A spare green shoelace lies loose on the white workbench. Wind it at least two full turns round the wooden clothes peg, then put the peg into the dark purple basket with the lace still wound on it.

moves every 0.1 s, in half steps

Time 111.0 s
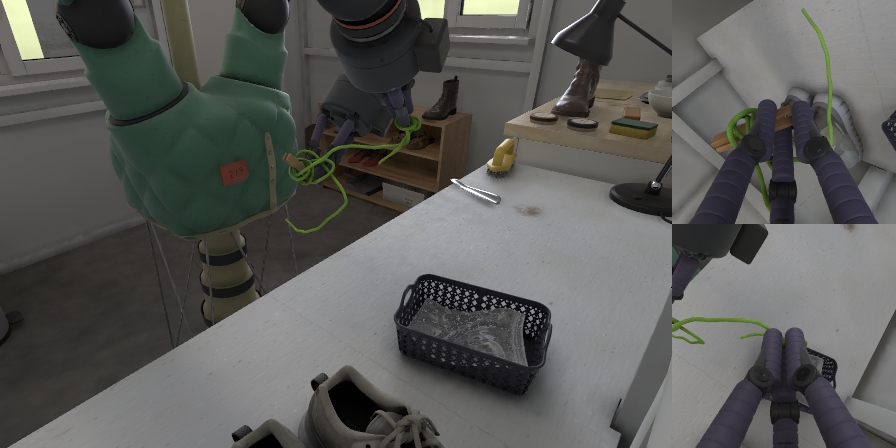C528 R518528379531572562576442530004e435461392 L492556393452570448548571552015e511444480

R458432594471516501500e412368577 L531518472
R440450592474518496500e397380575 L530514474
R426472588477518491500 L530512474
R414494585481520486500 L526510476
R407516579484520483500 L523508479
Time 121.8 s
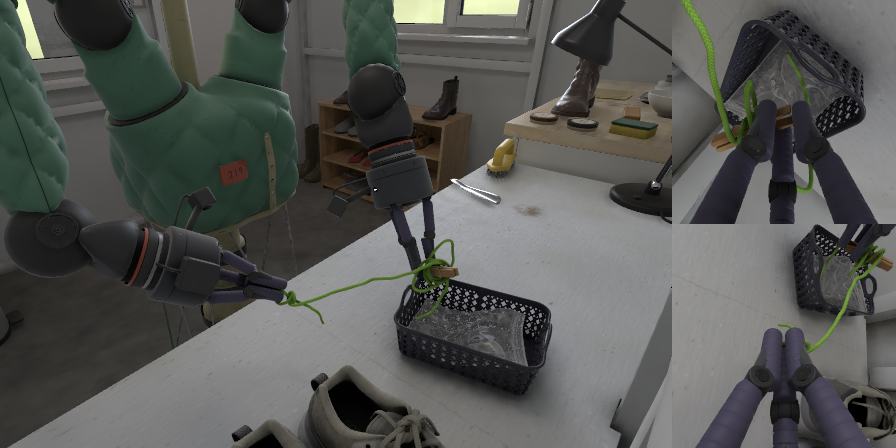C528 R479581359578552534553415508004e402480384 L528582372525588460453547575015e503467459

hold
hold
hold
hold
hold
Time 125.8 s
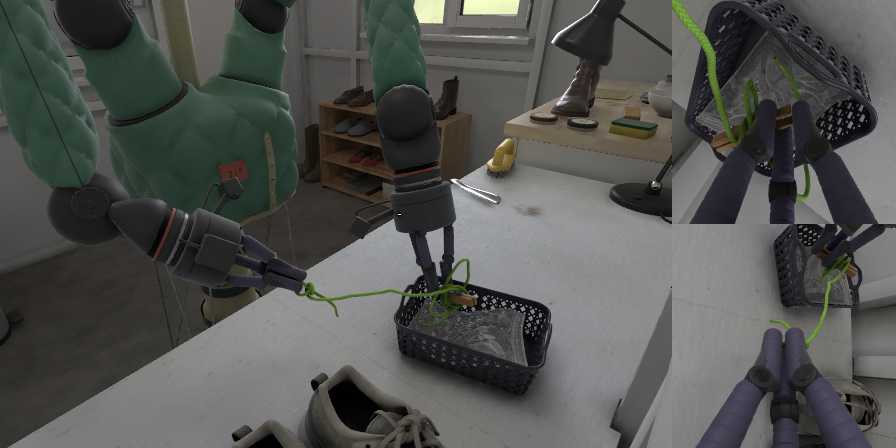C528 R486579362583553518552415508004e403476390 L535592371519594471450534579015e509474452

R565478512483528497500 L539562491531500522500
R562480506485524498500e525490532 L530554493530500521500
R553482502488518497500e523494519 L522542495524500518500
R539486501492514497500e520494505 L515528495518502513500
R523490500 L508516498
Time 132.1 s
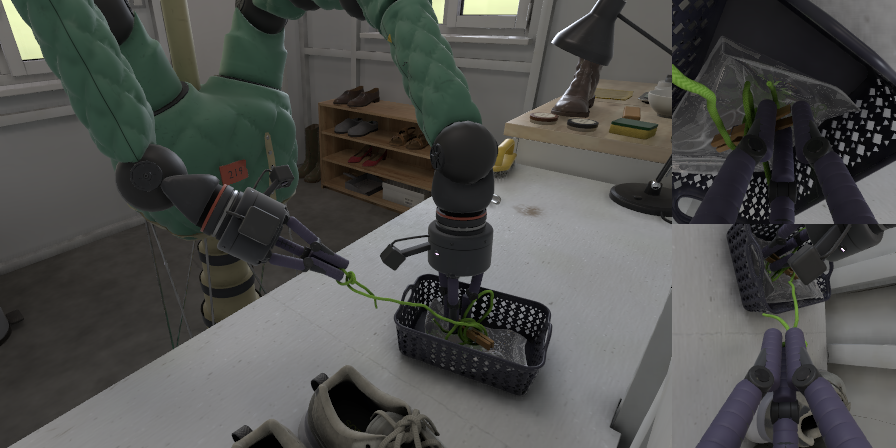C528 R498576363586552500552415508004e408473397 L541603369505600492447510584015e512494443

L499500502510500506500
L499498502510498506500
L499500502510500506500
L501500503510500506500
L501500503510500506500
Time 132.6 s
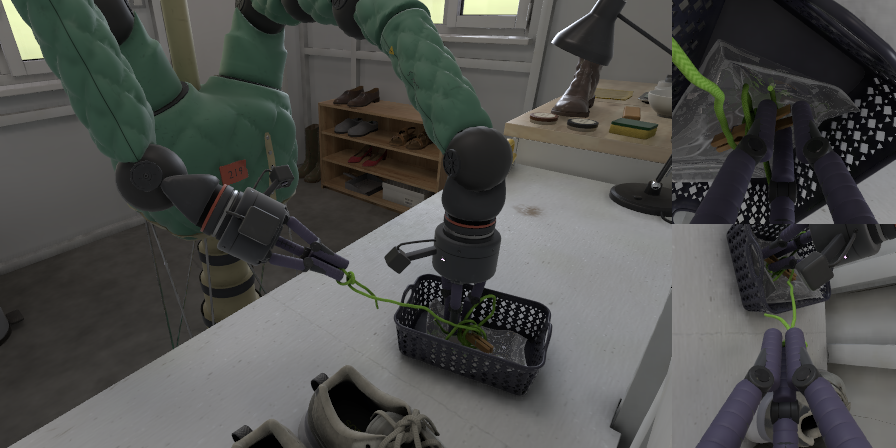C528 R498576363586552500552415508004e408473397 L541604368500600499447501585015e510501441

L501500503508500505500
L498500503507500504500
L498502503
L500502504
L500502504
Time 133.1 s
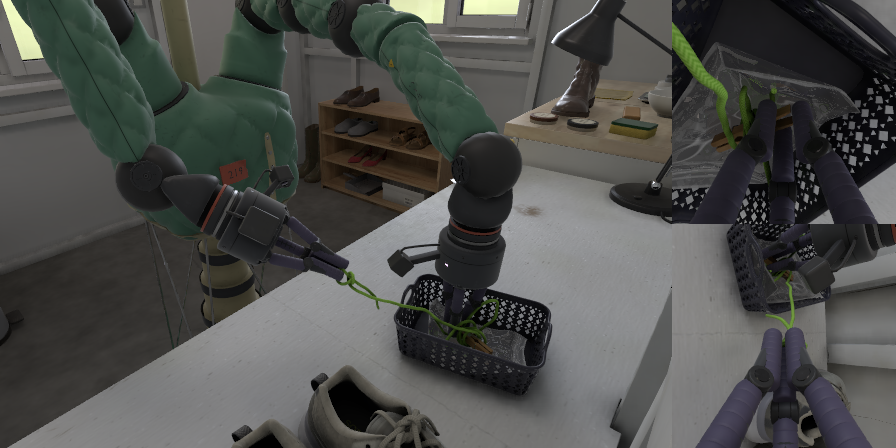C528 R498576363586552500552415508004e408473397 L541605368498600503447496584015e509508439

L500502504
L500502504
hold
hold
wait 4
L497496505
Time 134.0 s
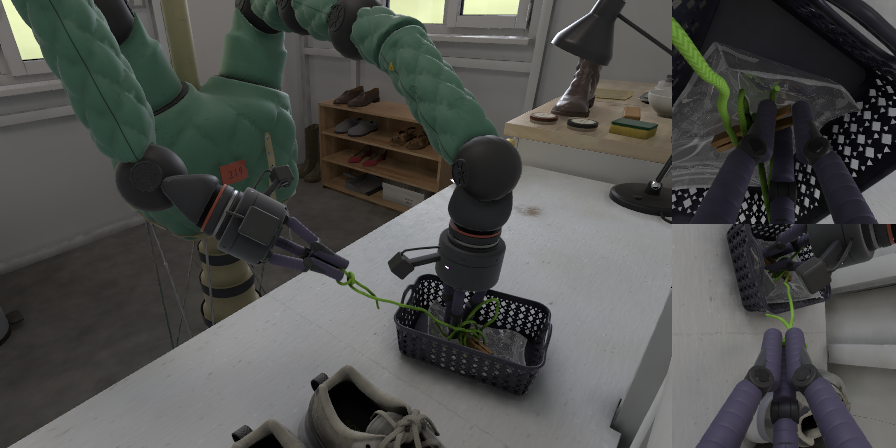C528 R498576363586552500552415508004e408473397 L541606368498600503447496584015e509509439

hold
hold
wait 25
L500498504
hold
L500500504
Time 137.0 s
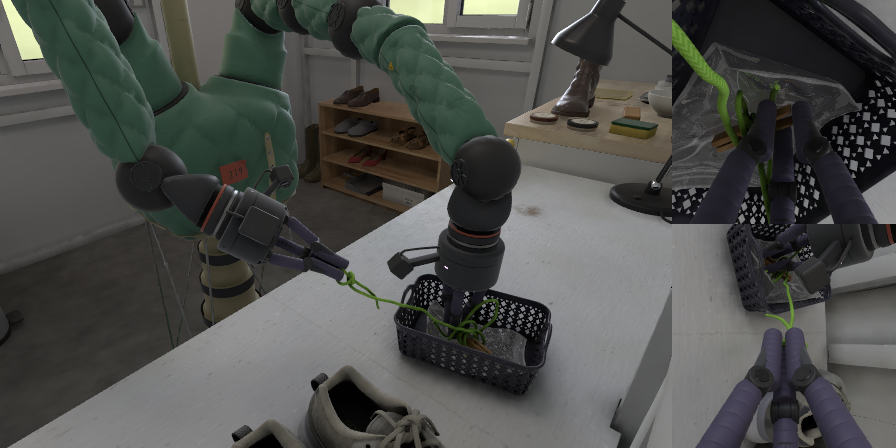C528 R498576363586552500552415508004e408473397 L541606368498600503447496584015e509509439

hold
L497500505
L497500505
hold
L498502503
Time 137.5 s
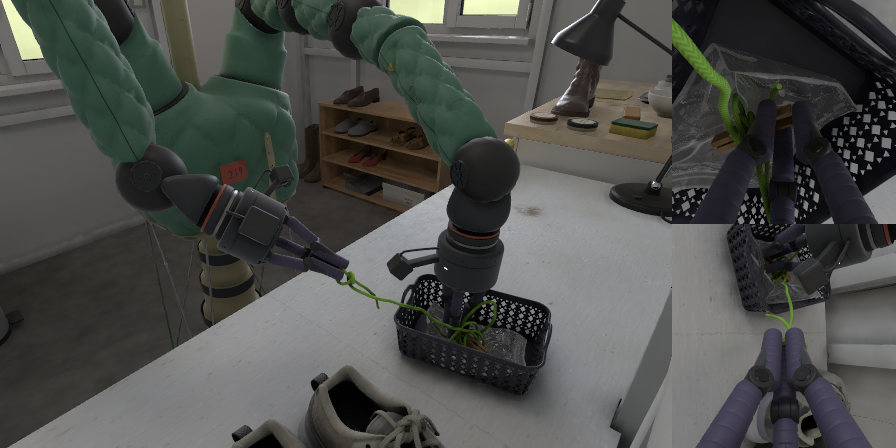C528 R498576363586552500552415508004e408473397 L541606368498600503447496584015e509509439

hold
hold
hold
hold
hold
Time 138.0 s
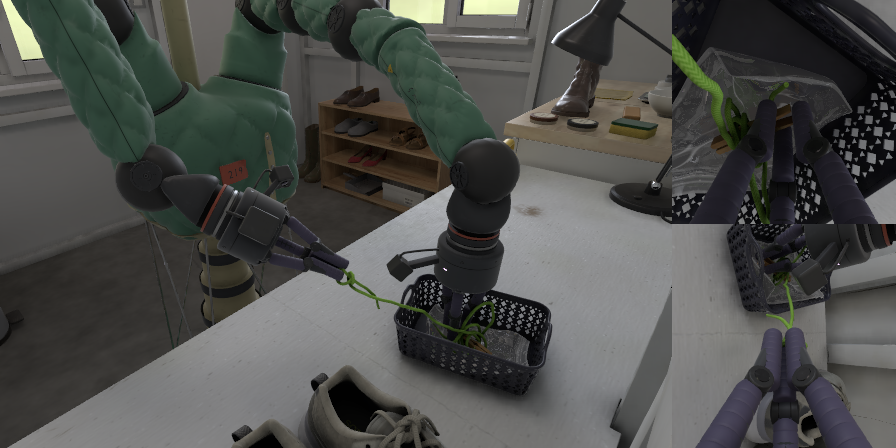C528 R498576363586552500552415508004e408473397 L541607368498600503447497584015e508510439

R499498502499500502514
hold
hold
hold
hold
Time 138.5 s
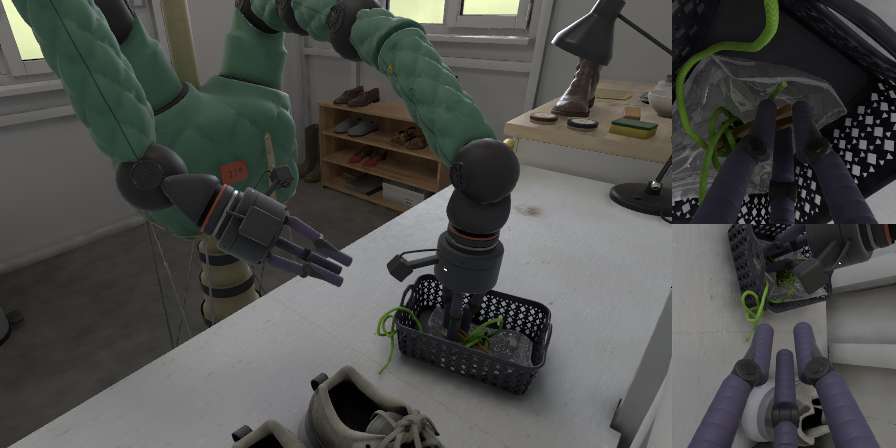C528 R498576363585552500552415508018e408473397 L541607368498600503447497584015e508510439

hold
hold
hold
hold
R495492504
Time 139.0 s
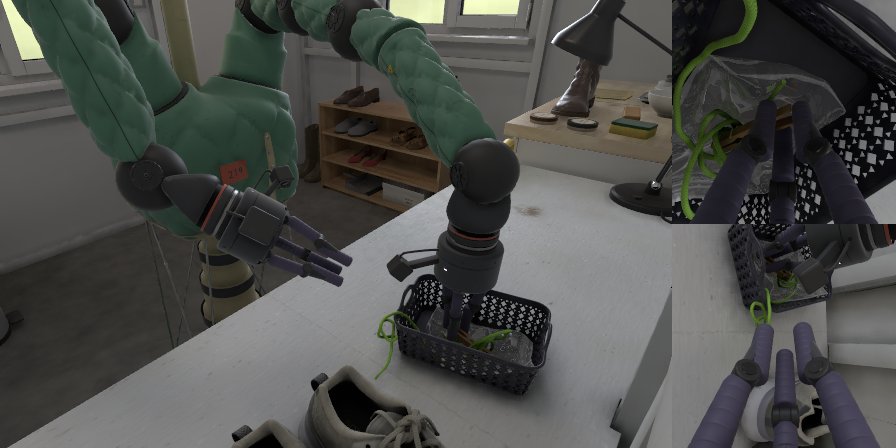C528 R498576363585552500552415508018e408473397 L541607368498600503447497584015e508510439

R488488504
R475480503 L499498506
R463474503
R460474504
R467476503
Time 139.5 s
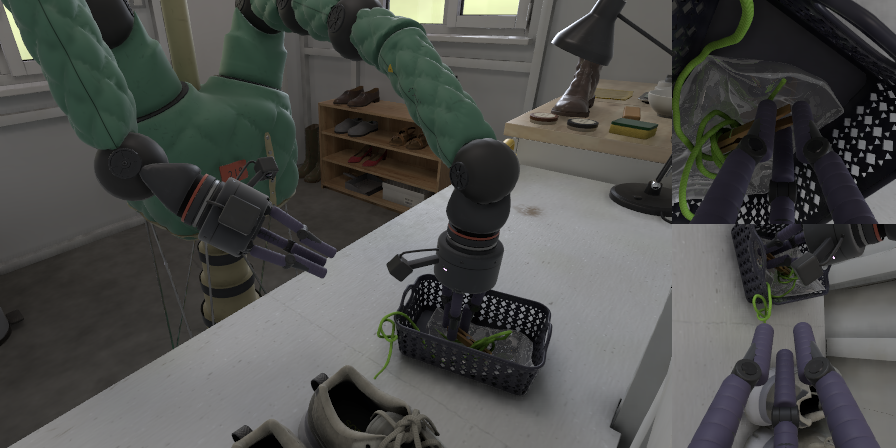C528 R492572363585552500552415508018e404469398 L541607368498600503447496584015e509509439

R479484503
hold
hold
hold
L502496501495500497500
L503494499490500494500
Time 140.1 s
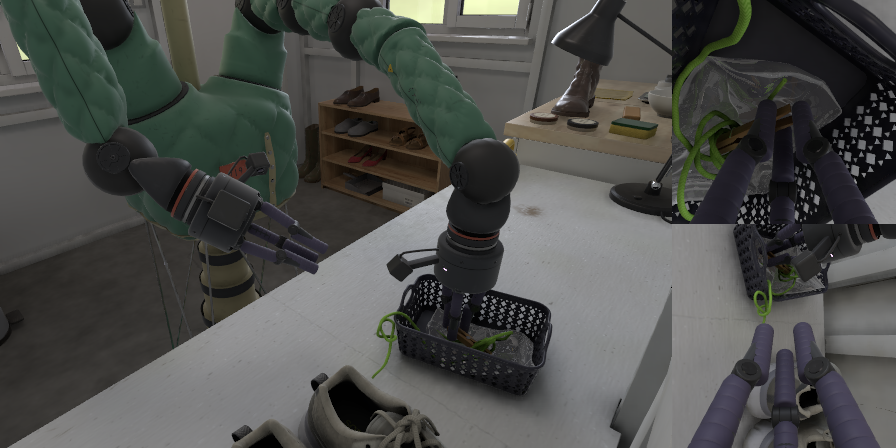C528 R491571363585552500552415508018e403468399 L541607368498600503447497584015e509509440

L506490494485500491500
L508488491483500489500
L508490486485500491500
L509492485488500493500
L507494488
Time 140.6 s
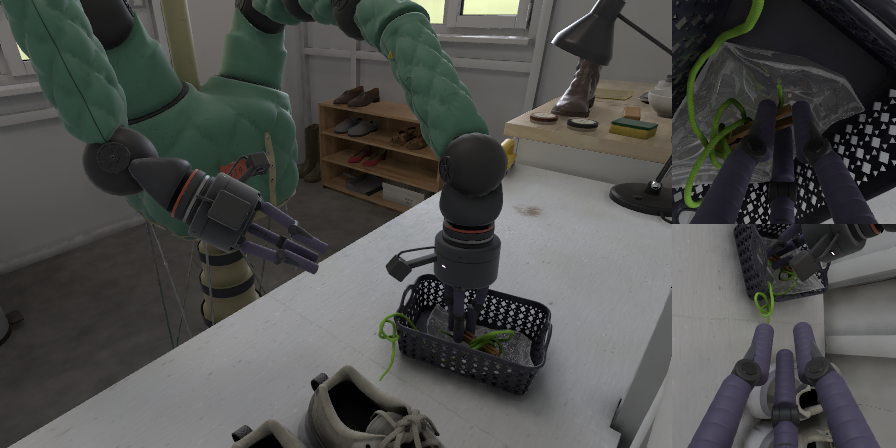C528 R491571363585552500552415508018e403468399 L543606366505600493447508584015e511502441

hold
hold
hold
hold
hold
